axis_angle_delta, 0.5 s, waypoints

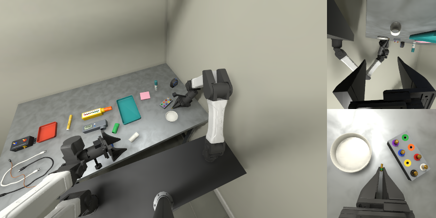R 448 -261 14, 4 51 -86, 100 -9 0, 8. L 259 127 104, 28 -91 -31, 91 36 -20, 75. Camera 21 -24 695, 53 -19 -83, -34 -94 0

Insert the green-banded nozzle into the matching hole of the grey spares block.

right position: 0.2 0.3 2.2; rotation: -0.30 -0.57 0.77 4.3; gripper: 0.6
left position: 0.0 0.0 0.0; rotation: 0.10 -0.31 0.94 0.1
